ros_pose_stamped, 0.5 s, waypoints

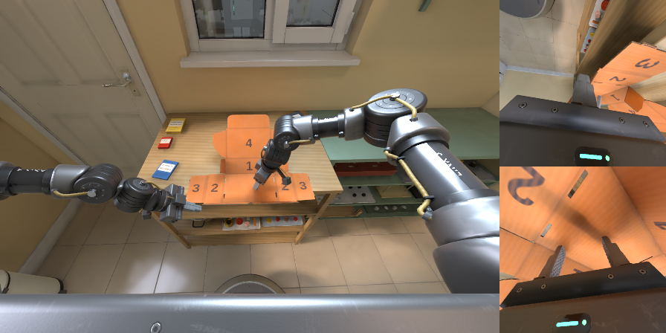R 537 -46 17, 14 21 -97, -84 55 0, 69. L 396 190 41, 18 -60 -78, 98 13 13, 0. Base. Head 0 50. Camera 125 1 601, 64 0 -77, 0 -100 0
right_pose: {position: {x: 0.5365, y: -0.0457, z: 0.0167}, orientation: {x: -0.471, y: 0.873, z: 0.058, w: 0.110}}
right_gripper: {position: 0.0694}
left_pose: {position: {x: 0.3962, y: 0.1905, z: 0.0409}, orientation: {x: 0.636, y: 0.696, z: -0.169, w: 0.285}}
left_gripper: {position: 0.0000}
base: {forward: 0.0000, left: 0.0000, turn_left: 0.000}
head: {pan: 0.000, tilt: 0.873}

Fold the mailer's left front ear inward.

right_pose: {position: {x: 0.5344, y: -0.0467, z: 0.0049}, orientation: {x: -0.474, y: 0.872, z: 0.058, w: 0.107}}
right_gripper: {position: 0.0695}
left_pose: {position: {x: 0.4609, y: 0.1460, z: 0.0569}, orientation: {x: 0.672, y: 0.704, z: -0.144, w: 0.181}}
base: {forward: 0.0000, left: 0.0000, turn_left: -0.001}
head: {pan: 0.001, tilt: 0.873}
